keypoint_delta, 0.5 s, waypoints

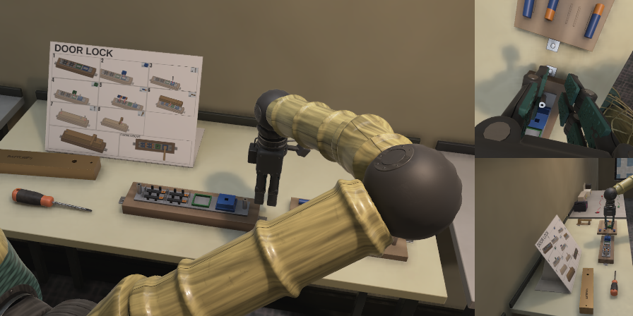R 107 810 906, 0 100 1, -15 1 -99, 26. Base. Camera 910, 3 62 79, 100 -5 0

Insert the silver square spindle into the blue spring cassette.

R685502458501499498500499498 B500500500
